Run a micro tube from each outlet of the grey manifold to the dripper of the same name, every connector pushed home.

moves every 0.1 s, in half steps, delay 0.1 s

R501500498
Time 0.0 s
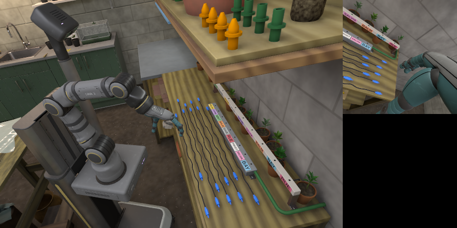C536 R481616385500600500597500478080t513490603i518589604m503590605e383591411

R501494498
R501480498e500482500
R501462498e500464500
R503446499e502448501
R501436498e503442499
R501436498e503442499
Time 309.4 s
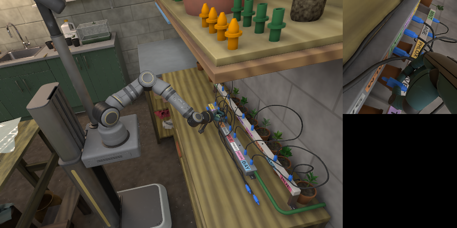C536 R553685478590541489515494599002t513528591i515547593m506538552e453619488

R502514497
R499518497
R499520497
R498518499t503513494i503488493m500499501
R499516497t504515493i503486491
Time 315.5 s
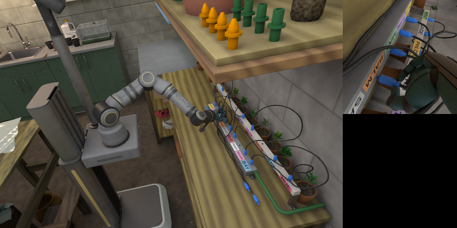C536 R553685477585552494513490599005t515526591i515551592m505536562e455617484

Rt500502499i501494499
Rt500503499i501494499
Rt500504500i501495499
Rt500501499i500498499
R501506498t501505498i501494497m500500499
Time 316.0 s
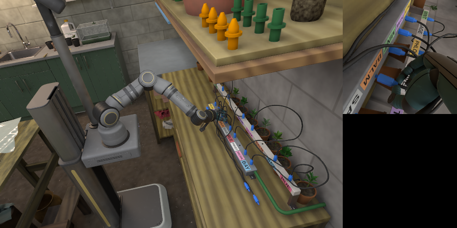C536 R554684477585553495512490599000t514528591i516544593m505536562e455617484

R501512498t501509495i502491494m500500497
R503516499t501510495i502490494
R503522499m500500497
R504526498m500500497
R502532497
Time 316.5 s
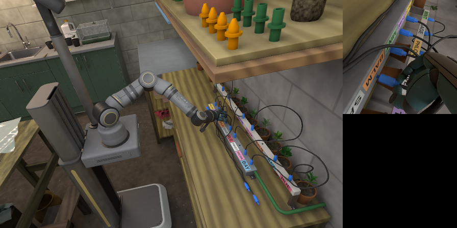C536 R554685477585552495512490599000t513529590i516544592m505536559e455618484

R501534494m500500497
R500534496
R502530497
Rm500500498
hold
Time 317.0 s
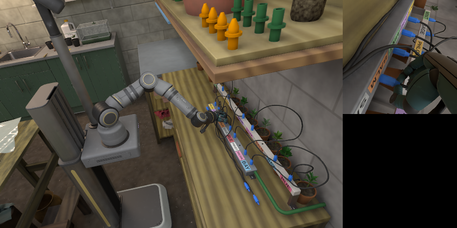C536 R554687477585552495512489599000t513530589i516545591m505536555e456619483

hold
R501510498t503507497i502492496
R500496500t502502499i500499498m500500502
R500494500t502495501i499508500m500500506
Rt502493502i499511500m500500505
R496494500t501493502i498511501
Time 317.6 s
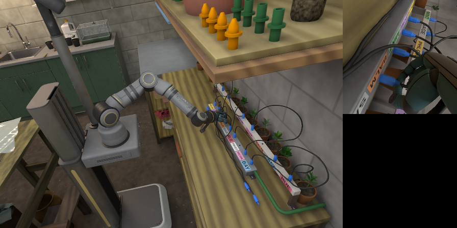C536 R554686477585553494513490599002t514528590i515549591m505536558e455618484

R488494500t500496501i499506501m500500502
R476492501t500499500i500501501m500500503
R460486504501500503500i500499500
R440470503503500511500e462452519
R423450500504502521500e447430517
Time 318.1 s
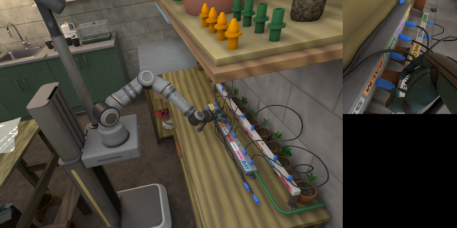C536 R550685478585553495513490599010t514523591i514556592m505536562e454615485

R419426483505510522500e433410510
R421406464505520519500e421398499
R427394446505528515500e412392486
R432390435504532512500e405392472
R439394420506536513500e409402458
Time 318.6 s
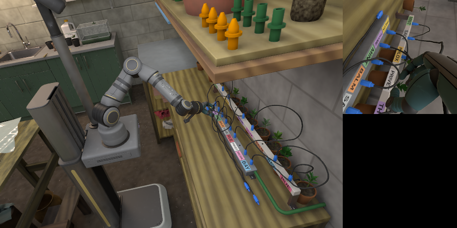C536 R534669473577563488524489596010t514523591i514556592m505536562e441598487

R449402408507536511500
R464420386507536511500
R482440372505536510500
R501462360504536512500e507482462
R515478357504536512500e533502473
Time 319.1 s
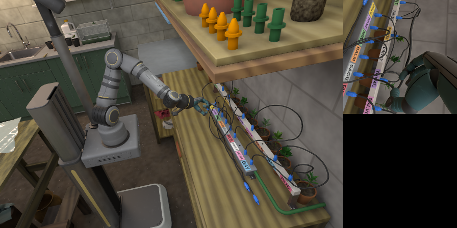C536 R526652452567569473547488587010t514523591i514556592m505536562e426582477

R523488355505536510500e553516479
R529494353505536510500e564524476
R532498353504536509500e569530472
R531500355504536509500e572534467
R532502356504536509500e573540461
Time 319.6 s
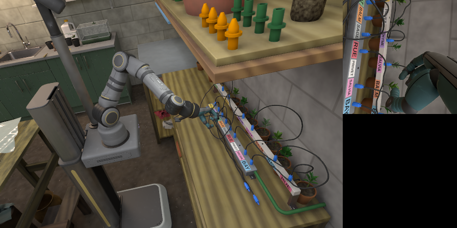C536 R530650423554575461568489573010t514523591i514556592m505536562e436585472

R534506357505536510500e575546454
R541522361505536510500e579556448
R546542368505536510500e579568443
R555568388504536509500
R560592410504536509500
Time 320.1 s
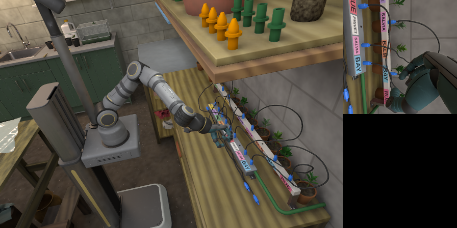C536 R536654395537580453584493553010t514523591i514556592m505536562e451595462

R564610434504534509500
R565622451504534509500
R564624464505534508500
R562620472505532508500
R553604479503526507500
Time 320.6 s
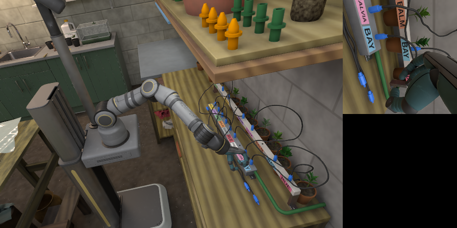C536 R548676382519584448595498531010t514523591i514556592m505536562e464613452

R544584485502520504500
R529554492
R515528498500506500500
hold
hold
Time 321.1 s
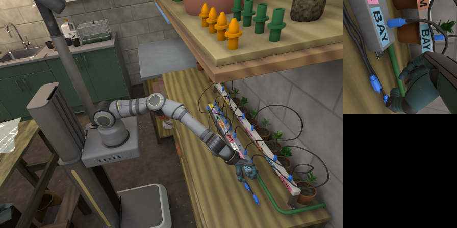C536 R554689379511585448598500521010t514523591i514556592m505536562e467628445

hold
hold
R500498500
hold
hold
hold
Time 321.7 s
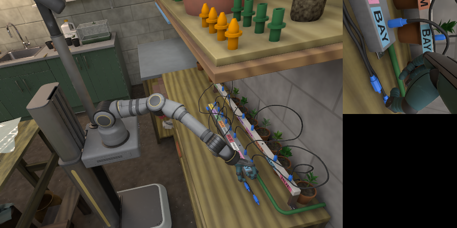C536 R555690379511585448598500521010t514523591i514556592m505536562e467628445

R495510481
R491522464
R486538449
R486544447498502499500
R490546459
R496542476
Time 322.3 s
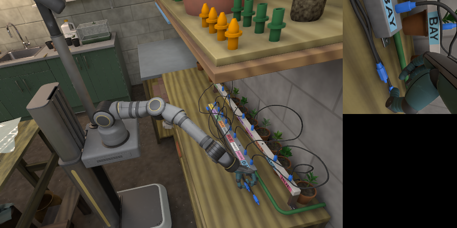C536 R553694372511585448598500520010t514523591i514556592m505536562e467632440

R505528491
R513516501
R516506512
R512504522
R506502532
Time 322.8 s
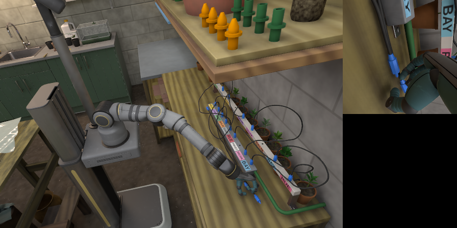C536 R554700370511584447598500520010t514523591i514555591m505536562e467636436

R502502539
R498502541i500501500
R498502538
R497502528
hold
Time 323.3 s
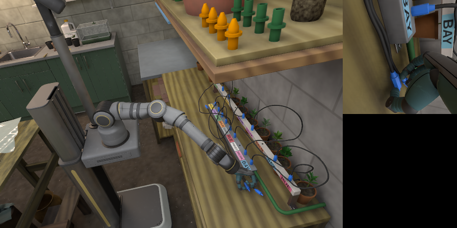C536 R555700377511584447598500520010t514523591i514556591m505536562e468634442

hold
hold
hold
Ri500499501
hold
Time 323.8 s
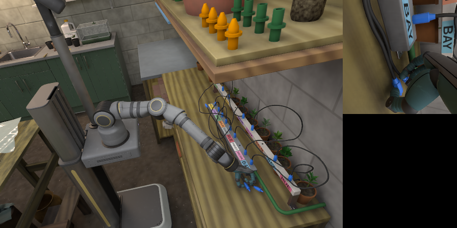C536 R554700379511584447598500520010t514523591i514557591m505536562e468633444

hold
Ri500499500
Rt500504500i501495500
R501502498497502501500t500505500i501494500
R501504498496502500500
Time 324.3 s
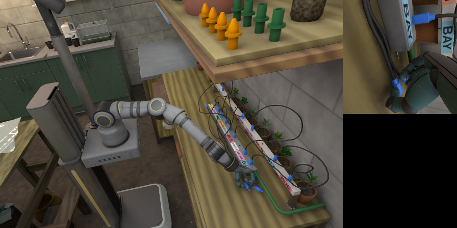C536 R554700379511584447598500520010t514524591i514556592m505536562e468633444

Ri501494499
R498504499497502501500i501494499
R498504499t500501500
Rt500498499i500498499
Rt501508495i502490494m500500499
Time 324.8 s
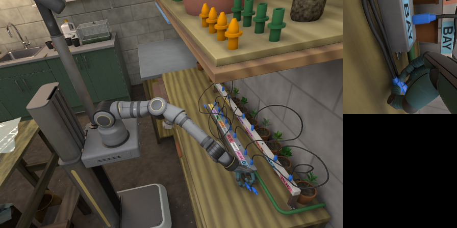C536 R555700379511583445598500518003t514528591i515551592m505536562e468633445

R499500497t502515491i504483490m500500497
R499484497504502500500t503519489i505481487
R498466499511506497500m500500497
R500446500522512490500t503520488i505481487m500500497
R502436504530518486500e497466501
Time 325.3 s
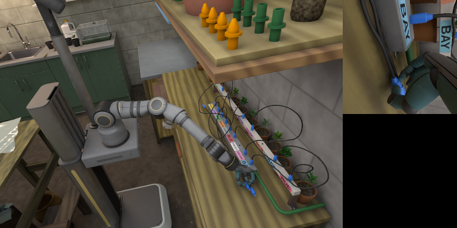C536 R554698379510584447599499517002t515528591i515549592m505536559e468632445

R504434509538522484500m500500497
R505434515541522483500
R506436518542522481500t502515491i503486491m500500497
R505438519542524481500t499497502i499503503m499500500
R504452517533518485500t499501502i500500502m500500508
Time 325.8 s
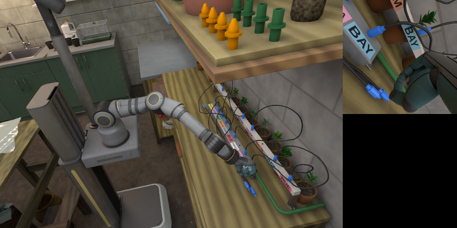C536 R555686382514593467599486502000t516534588i516542589m506536555e467625445

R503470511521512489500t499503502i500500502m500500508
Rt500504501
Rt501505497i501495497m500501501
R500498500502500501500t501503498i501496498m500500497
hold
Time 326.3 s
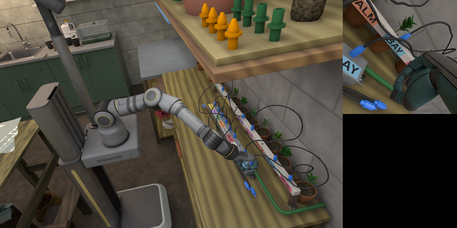C536 R556680384519596480597479491000t515535591i516543592m505536562e466621445

R500500500i500497499
Rm500500498
Rt500502498i500498498
R492482498t500501499i500499499
R475450494t500496500i500505500m500500501
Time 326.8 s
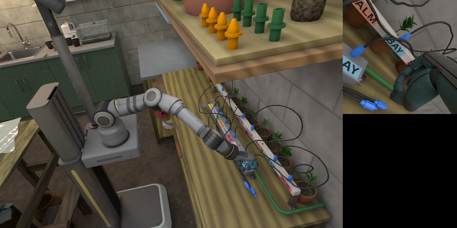C536 R556680384518596480597480491000t515534590i516543591m505536558e466621445

R460416492t500491500i499511500m500500504
R447394491t500489501i499513500
R442386490t500491500i498509500m500500503
R441384489t500496500
R441382489i499501500
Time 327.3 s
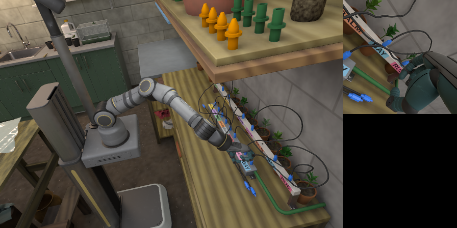C536 R548663383519596480597479491010t514523591i515556592m505536562e462610448

R442382488
R444384489
R445390490
R450402490
R459418491
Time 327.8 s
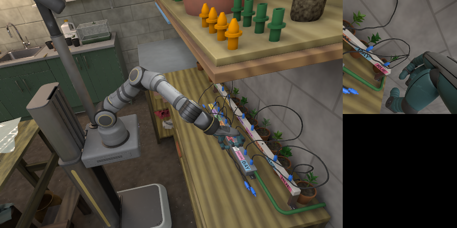C536 R536640381519596480597479491010t514523591i514556592m505536562e455597451

R469438493
R482462496
hold
hold
hold
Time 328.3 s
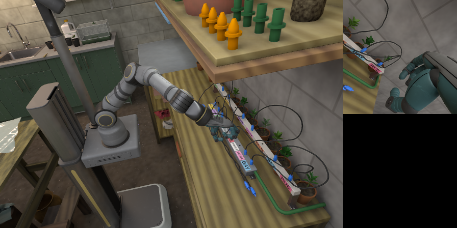C536 R531630380518596480597479491010t514523591i514556592m505536562e450592452

hold
B504501500
B515503500
B530506500
B540509501
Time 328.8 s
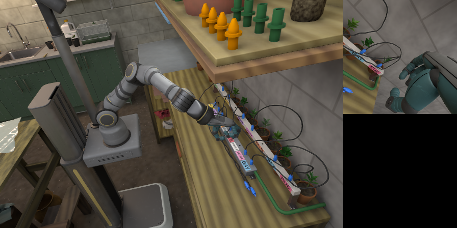C536 R534629381519596480597479491010t514523591i514556592m505536562e453592453

B540509501
B531507501
B515503500
hold
hold
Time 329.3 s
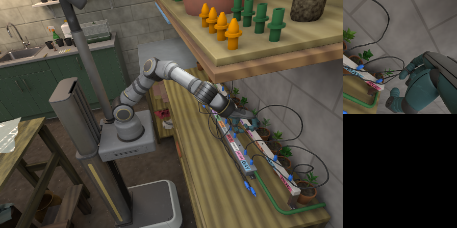C536 R551630388518596480598480491010t514523591i514556592m505536562e469592459

hold
hold
hold
hold
R498520485496498502500
R497544467491494504500
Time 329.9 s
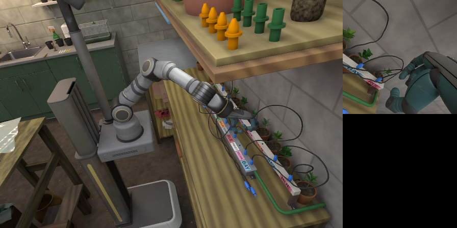C536 R549630388518596480597479491010t514523591i514556592m505536562e468592459

R508566449484490507500
R520578437480488509500
R528598447478488510500
R527616463477486511500
R525628478477486511500
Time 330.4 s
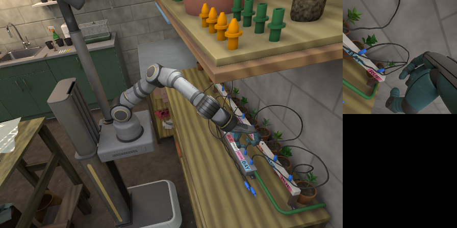C536 R551642378515595472599484499010t514523591i514556592m505536562e473598453

R520634486477486511500
R520636491477486511500
R519636493477486511500
R518632494478488510500
R515624495479488508500
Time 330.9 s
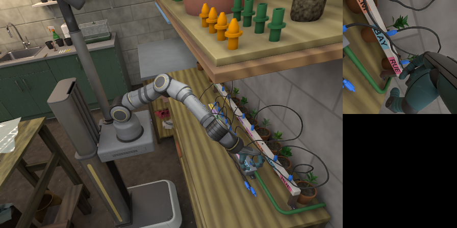C536 R556668374511590458599493511010t514523591i514556592m505536562e480609450

R512606496481490507500e520560494
R509586496487492506500e516554493
R508554498
R504528498
hold
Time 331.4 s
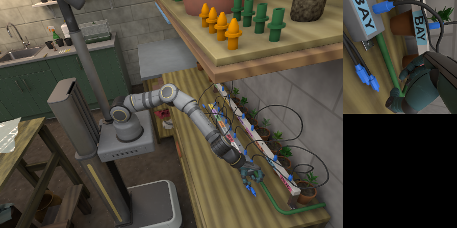C536 R558689373509585449598500517010t514523591i514556592m505536562e484620448

R500502500
hold
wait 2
R501524498497500501500
R500548496497502501500
R501562494
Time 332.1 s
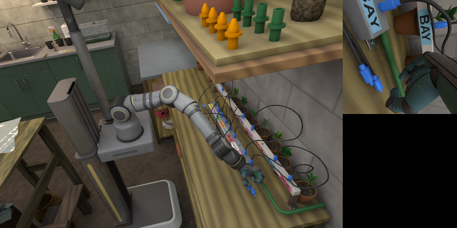C536 R559690373510585448598500518010t514523591i514556592m505536562e484622448

R499556494
R499538497
hold
hold
hold
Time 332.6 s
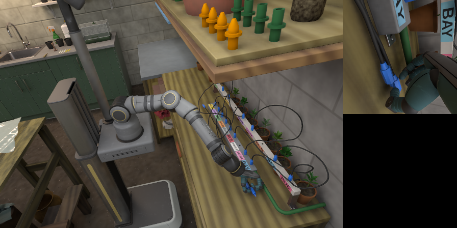C536 R558700372509585447599500517010t514523591i514556591m505536562e485627446

hold
R497504501
R494504499
R491504499
R491502499
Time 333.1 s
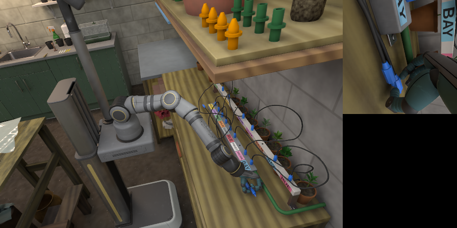C536 R558700372509585448599500517010t514523591i514556591m505536562e485627446

Ri500499500
hold
hold
hold
hold
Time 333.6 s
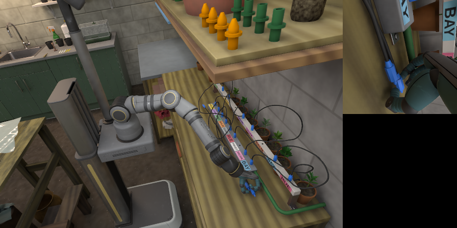C536 R557700372509585447599500517010t514523591i514555592m505536562e484626446

R501498498t500502500i500498500
R503498499t500505500i500495500
hold
R503500499i501495500
Rt500502500i501495500
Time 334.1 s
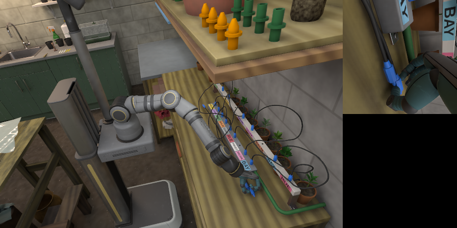C536 R557700372509585447599500517005t514526591i515552592m505536562e484626446

Rt500497500i500499500
Rt501505497i501493496m500500499
R500496500t502513492i503487491m500500497
R500482500504502498500t503519489i504484488
R499462502508506495500t502518489m500500497
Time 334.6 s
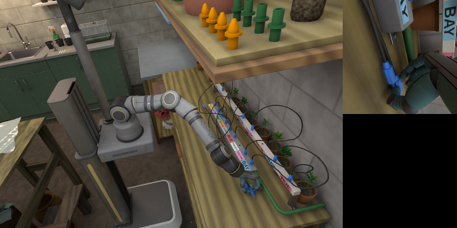C536 R557700372509585447599500517003t515527590i515549591m505536561e484626446

R495446504518512490500t501516491i503485491m500500497
R490436513527518486500t500512494i502489495
R482436522537520483500t500509495i502491496m500500497
R477440530540522480500
R470448538542524481500m500500497
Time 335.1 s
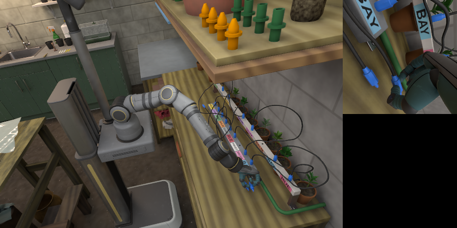C536 R556691374511590458599492508003t515527591i516549592m506536557e483619447

R467454543542524481500e479440522
R465460549542524481500
R464466551542524481500
R465470553540524480500m500501499
R467476557540524480500
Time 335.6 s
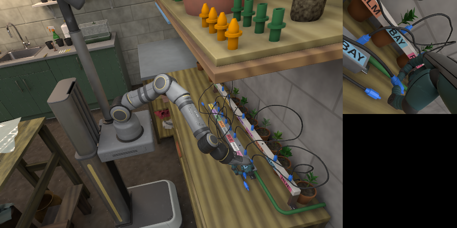C536 R550682383520596482597478487002t514527590i517549592m506536554e478606451

R468482560542524481500
R470486561542524481500
R470492564542524481500
R474494566543524480500
R477498568540524480500
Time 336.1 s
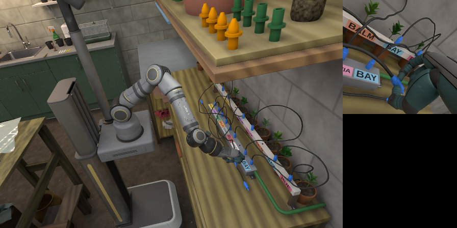C536 R544678396532595505589471464003t514528590i517549592m506537553e472596454

R481500568540524480500e479478520
R486502569540524480500e482482522
R493504569542524481500t502509496e487488520
R503502568542524481500
R514504565542524481500
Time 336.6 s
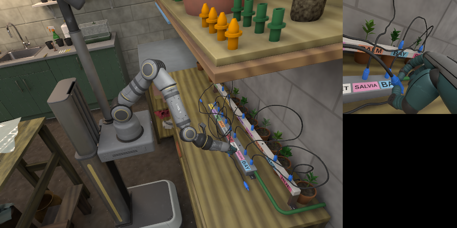C536 R542678410548584524577473442003t514528590i517549592m506537553e468591458

R527506563540524480500
R537508558541524478500
R543514552540524480500
R548518548540524480500
R550522545540524480500
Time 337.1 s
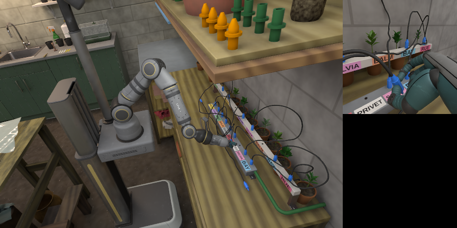C536 R547678423564568536562482424003t515528590i517549592m506537553e469592461

R552526541540524480500
R551526539538522481500
R549524535533518485500t503509496
R535518524522512490500
R519510514
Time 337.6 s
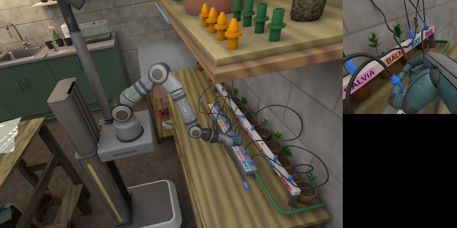C536 R558683431578548540548496412003t515527590i517549592m506537553e474599463

hold
R502500501501502498500
hold
hold
hold
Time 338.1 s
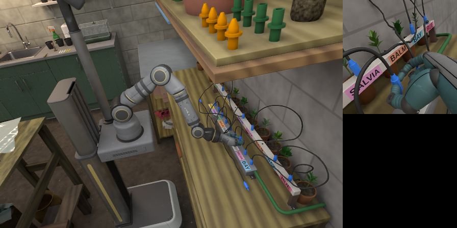C536 R561684433580544540545500411003t516527590i517548592m506537553e475601464

hold
hold
hold
R501512498499498497500e509516505
R502524497499498494500
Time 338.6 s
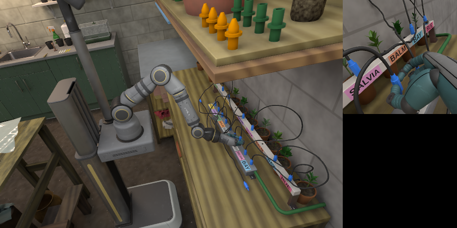C536 R561684433580544540545500411003t516527590i517548592m506537553e475601464

R501530498
R501526498499498497500
R500520500
R500516500
R500520500
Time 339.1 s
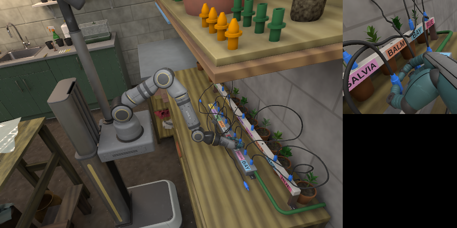C536 R561688433581542541546498411003t516527590i517548592m506537553e478606464

R499522497
R499520497t501510496i500490494
Rt501512495i501488493
R500510500t500514493i502487491
Rt499516492i503486491
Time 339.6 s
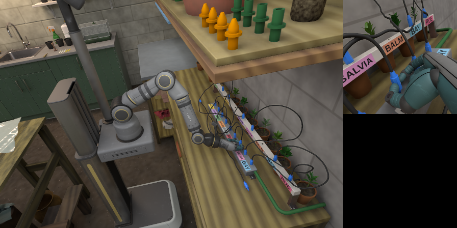C536 R561691432581542541546498411002t519528590i515548591m506537553e479608464

Rt499517490i504484489
Rt498519488i504482487
Rt499517490i504484489
R501504503t499508496i502492496
R501502503t500499500i501500500
